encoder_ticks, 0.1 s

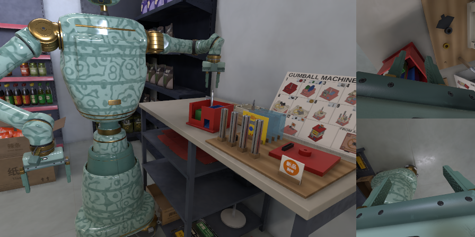R joints 33 54 -64 104 73 -84 73, 359 -293 706, 0 0 -100, 0 -100 0, 110. L joints 105 107 -96 128 128 -117 26, 276 478 1000, -4 3 -100, 57 82 0, 41. Torso joints 328. Base. Camera 1113 -237 1143, -82 50 -29, 52 86 3
2424,2660,1318,3228,2875,1091,2876,110,3239,3261,960,3502,3501,718,2340,41,328,0,0,2048

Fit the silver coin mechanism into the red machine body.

2424,2660,1318,3228,2875,1090,2877,110,3245,3368,934,3501,3463,739,2330,41,327,0,0,2048
